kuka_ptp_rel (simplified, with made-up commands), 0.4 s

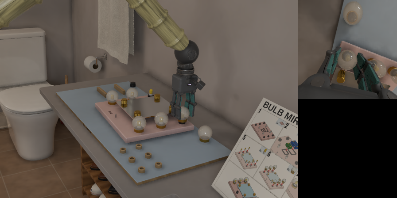R joints 130 15 -12 84 0 -44 81, 818 -483 82, 1 -1 -100, -98 17 -1, 47. Torso joints 568. Camera -125 -1363 652, 61 70 -38, 76 -65 4

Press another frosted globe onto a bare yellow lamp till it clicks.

PTP_REL {A1 -0.97, A2 0.17, A3 0.15, A4 -0.18, A5 0.15, A6 0.75, A7 -0.13}
GRIP(39.2)
